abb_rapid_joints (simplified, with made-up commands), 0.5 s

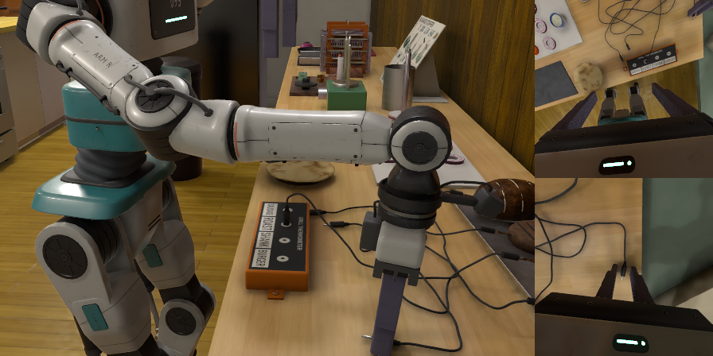R joints 65 32 -44 40 -128 97 1, 584 -414 14, -7 0 -100, -5 -100 0, 30. L joints 124 2 -91 82 -56 95 -98, 368 -63 318, 0 0 -100, 0 -100 0, 128. Torso joints 384. Base. Camera 582 -978 438, -23 90 -36, 97 25 0
T_ROB_R: MoveAbsJ [65.5,31.6,-44.1,39.9,-127.8,97.1,1.3], v10, fine, tool0;
T_ROB_R: g_MoveTo 29.8;
T_ROB_L: MoveAbsJ [124.0,1.6,-90.9,82.0,-56.3,94.5,-98.3], v10, fine, tool0;
T_ROB_L: g_MoveTo 128.0;
Set_torso [383.8];
Set_base [0.0,0.0,0.0];

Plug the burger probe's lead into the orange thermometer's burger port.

T_ROB_R: MoveAbsJ [65.8,31.5,-44.0,39.0,-127.6,97.0,0.7], v10, fine, tool0;
T_ROB_R: g_MoveTo 0.0;
